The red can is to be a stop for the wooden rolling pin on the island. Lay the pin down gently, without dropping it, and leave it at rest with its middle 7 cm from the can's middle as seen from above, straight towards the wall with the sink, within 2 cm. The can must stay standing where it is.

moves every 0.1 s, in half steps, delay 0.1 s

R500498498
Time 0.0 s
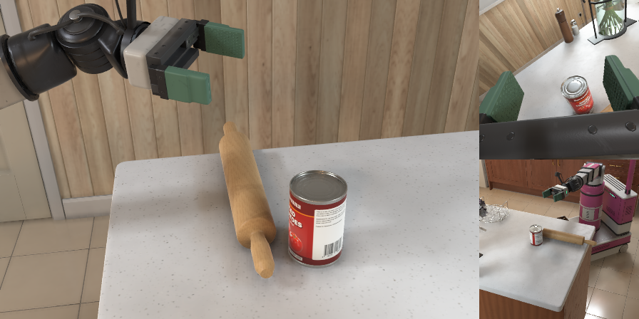C531 R493558409592507462461519410094e424562421

R498502508504504502500
R497510524510510505500
R499518546517518509500
R497526560521524513500
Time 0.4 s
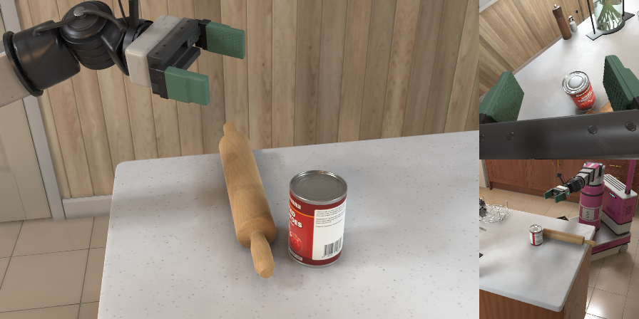C531 R492560412590511458457522413094e425562425

R498532568523528515500
R496536568523528515500
R496538568523528515500
R496540568525528515500
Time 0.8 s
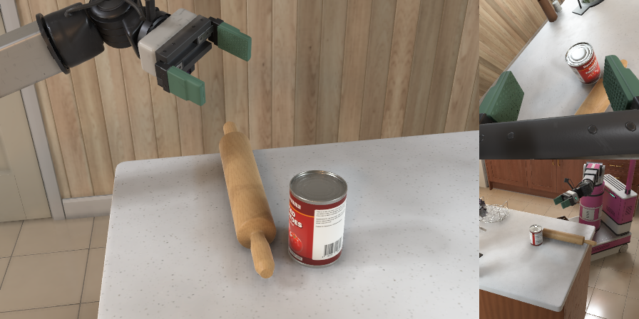C531 R492567426579526445439530426094e430561442

R496542568525528515500
R496544566525528515500
R496546566525526517500
R496548564525526517500
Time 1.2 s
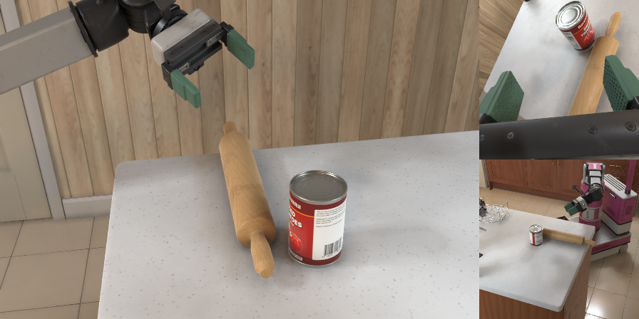C531 R491576440564544437423534445094e436561459

R495550562525528515500
R495552560523528515500
R495556556525528515500
R495562554525528515500
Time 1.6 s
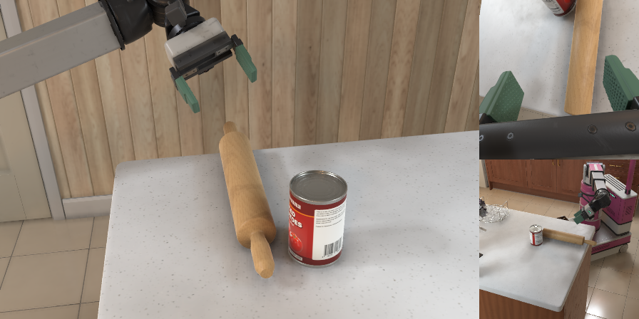C531 R490587453546560435411532466094e444563472

R495560546523526515500
R496550534519520513500
R497532520512514507500
hold
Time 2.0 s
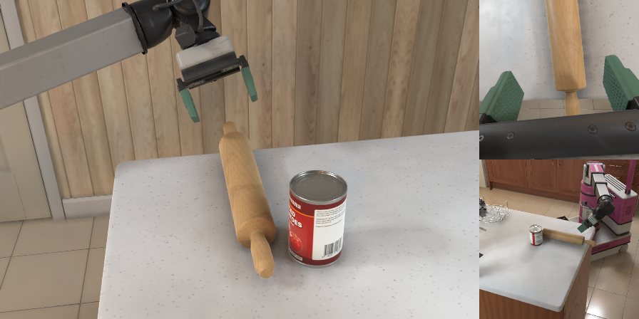C531 R489599462530573438405527486094e452568480

R498502500
hold
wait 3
R500494496
R500494494
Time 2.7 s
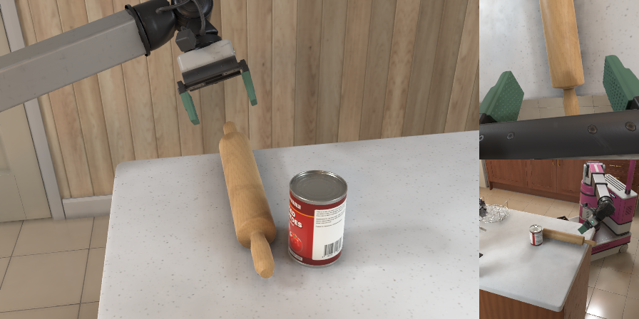C531 R489600463529574439404527488094e453569481

hold
hold
hold
R503510488500500500491
R509528477502498500477
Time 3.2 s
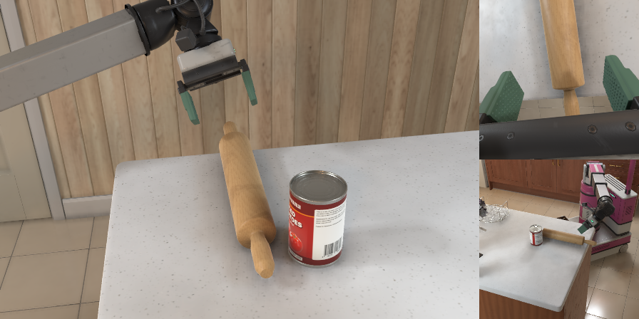C531 R489600462529574439404527488094e453568481

R514550465
R516562459
R520566459
R520560463
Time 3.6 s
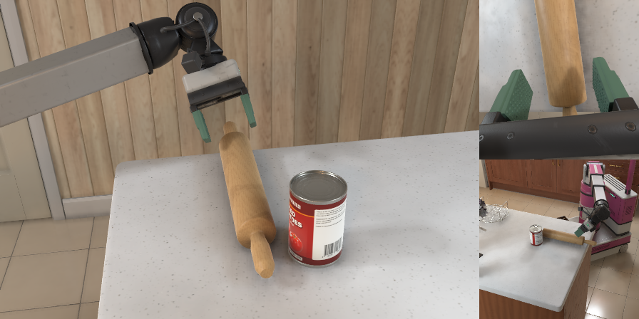C531 R492610455529574439405527487071e456580473

R515544475
R507526486
R504512494500498500500
R502502496
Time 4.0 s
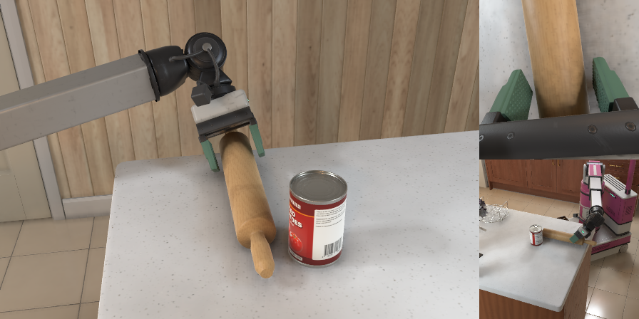C531 R494619451529574439405527487071e457586470

hold
hold
R500500496498500502460
R500500496498500502460
R500500496500502500460
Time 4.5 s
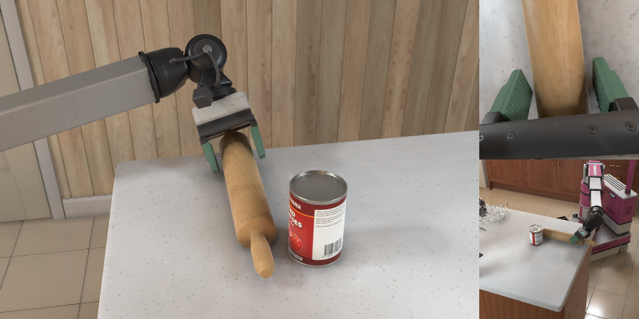C531 R495619451529574440405526486068e458586470

R502500496500502500460
R500500496500500500490
R500500496498500500490
R500492494500500500490
R499476490500500500500
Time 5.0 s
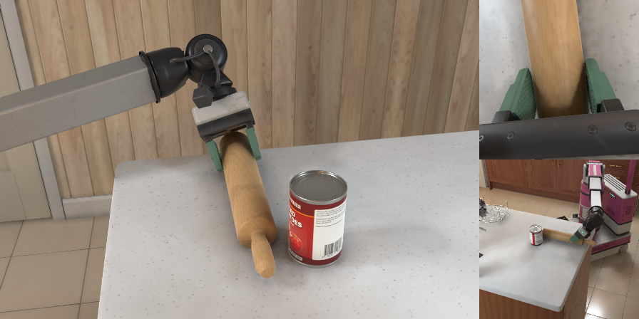C531 R495619451529574440405527487055e458586470

R498458470
R495448440
R491454410
R490470392
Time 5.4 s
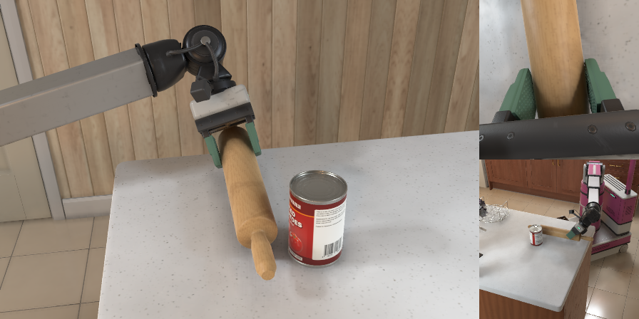C531 R494612441529575441404526487055e457579460

R490490388496502500500
R490502388
R491506406
R494504432
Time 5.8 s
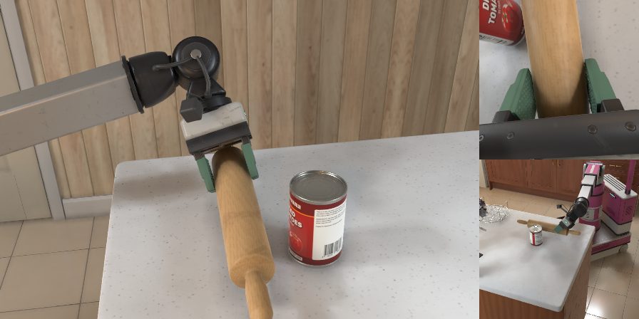C531 R493612422528575440404526488055e456579445

R496500458
hold
hold
hold
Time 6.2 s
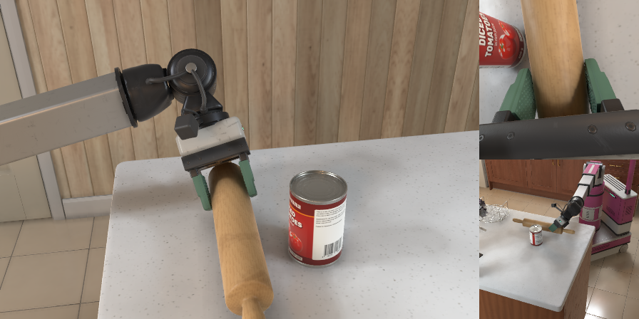C531 R492613414528575440404526488055e454580436

R500494498
R502494498496500498500
R512498499
R524502503496500498500
R534508502496500498500
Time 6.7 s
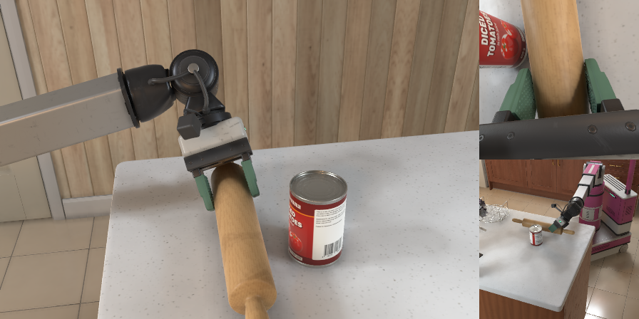C531 R494613415528574439404527488055e457581437

R536512502494500498500
R530514502
R518516501
R508514500
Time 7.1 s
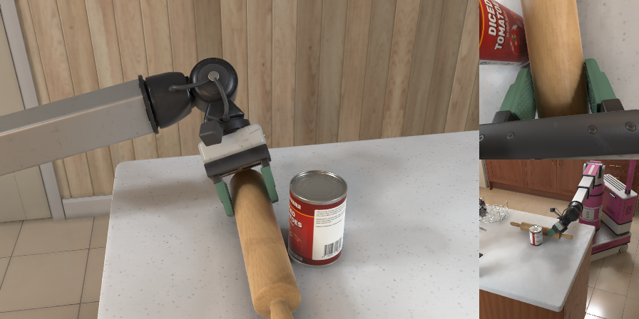C531 R500617415529573438405527487055e462584438

R502510498
R500504498
hold
hold
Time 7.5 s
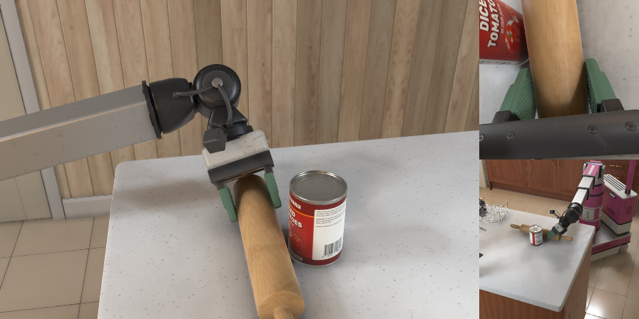C531 R501619415529574439405527487055e463586438

R500500498498500500516
hold
hold
hold
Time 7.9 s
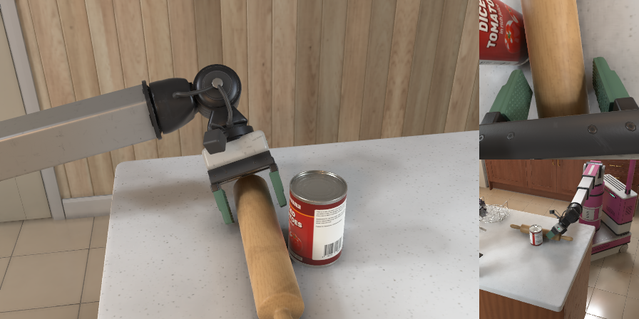C531 R501619415529574439405527488071e463586438

R496494502
R492482506
R483460513
R473438518500500498500
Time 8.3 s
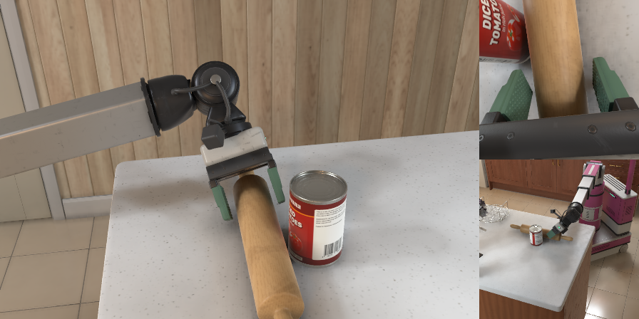C531 R500617416529573438405527487071e462585439

R465420518504500496512
R459412514508498492500
R457412510511498487523
R456416504511496485500
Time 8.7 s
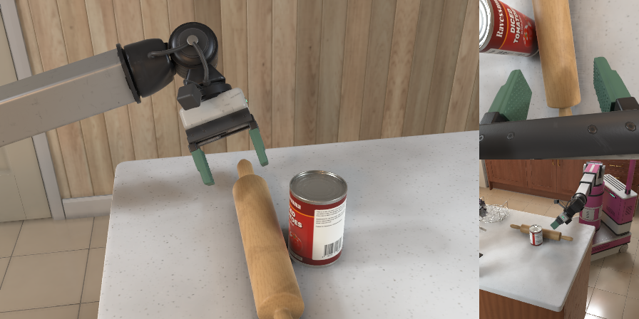C531 R493602420532574441406531487089e455572441

R464428500509496487500
R472448498506498494500
R482466497504500498500
hold
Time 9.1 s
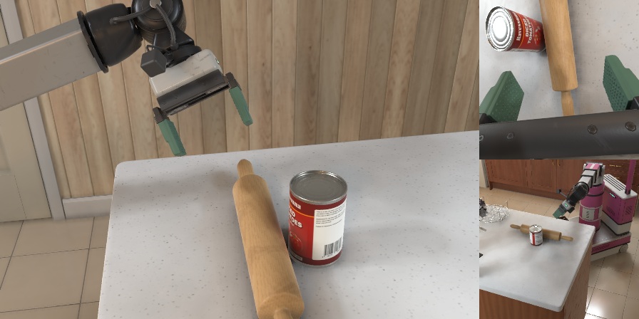C531 R486589421538575446408538488094e445560439

hold
R500498498
hold
hold
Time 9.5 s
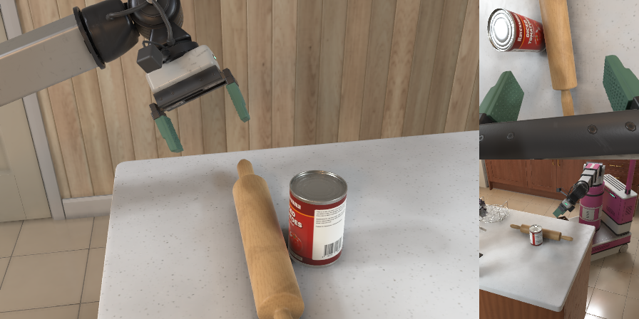C531 R486588420538575446408538488094e444558439

hold
hold
hold
hold
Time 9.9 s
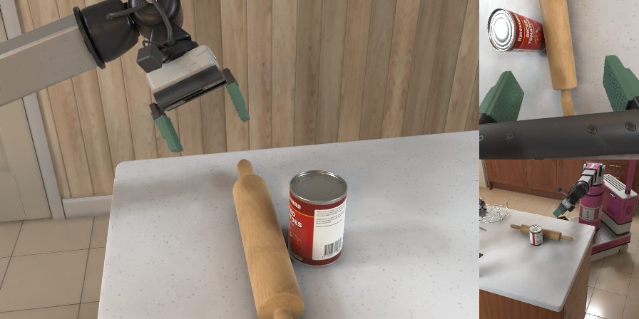C531 R486588420538575446408538488094e444558439

done
